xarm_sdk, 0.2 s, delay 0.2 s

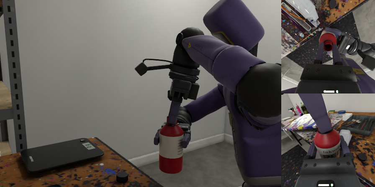R 280 223 117, 9 100 0, 100 -9 0, 56. L 278 215 177, 21 2 -98, 10 -100 0, 23. Camera 236 789 338, 20 -96 -18, -98 -20 0
right.set_servo_cartesian([280.4, 223.2, 117.3, -76.1, -89.8, -18.8])
right.set_gripper_position(701)
left.set_servo_cartesian([278.2, 215.4, 177.0, -179.9, -11.9, 5.7])
left.set_gripper_position(288)

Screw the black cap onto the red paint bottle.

right.set_servo_cartesian([280.4, 223.8, 117.7, -89.1, -89.8, -5.8])
right.set_gripper_position(576)
left.set_servo_cartesian([278.3, 215.1, 177.4, -180.0, -12.3, 6.2])
left.set_gripper_position(625)
